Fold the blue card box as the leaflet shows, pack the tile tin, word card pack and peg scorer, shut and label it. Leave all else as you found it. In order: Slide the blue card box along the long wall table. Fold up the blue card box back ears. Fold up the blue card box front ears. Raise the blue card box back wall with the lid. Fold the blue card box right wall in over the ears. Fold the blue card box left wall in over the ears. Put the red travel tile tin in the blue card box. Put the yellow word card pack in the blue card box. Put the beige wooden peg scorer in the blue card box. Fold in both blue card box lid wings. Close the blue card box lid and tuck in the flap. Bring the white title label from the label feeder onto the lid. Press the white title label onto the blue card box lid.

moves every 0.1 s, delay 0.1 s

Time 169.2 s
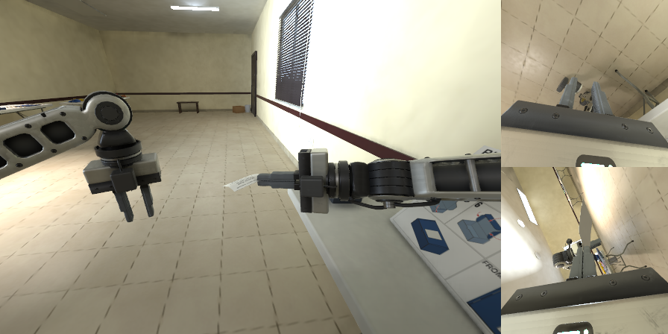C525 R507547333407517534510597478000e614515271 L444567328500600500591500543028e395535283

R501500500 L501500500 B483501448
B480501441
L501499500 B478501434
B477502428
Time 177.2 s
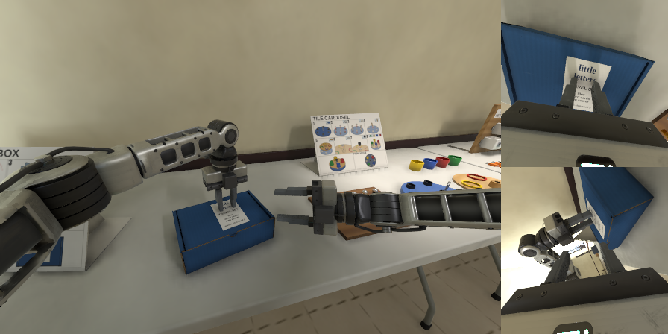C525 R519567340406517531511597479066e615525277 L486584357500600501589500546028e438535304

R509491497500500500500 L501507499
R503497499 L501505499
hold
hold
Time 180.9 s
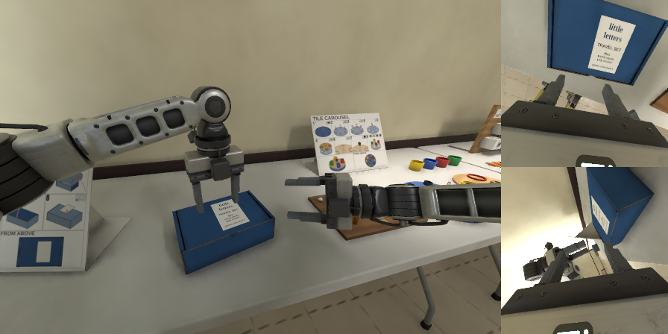C525 R524563339406517530511597479070e617522272 L484565336500600500589500546070e424527300

hold
hold
hold
hold
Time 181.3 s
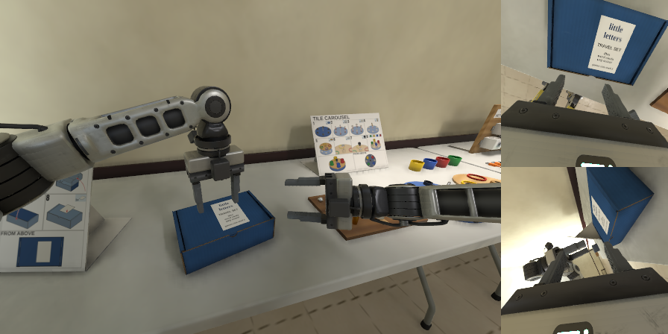C525 R524563339406517530511597479070e617522272 L484565336500600500589500546070e424527300

done
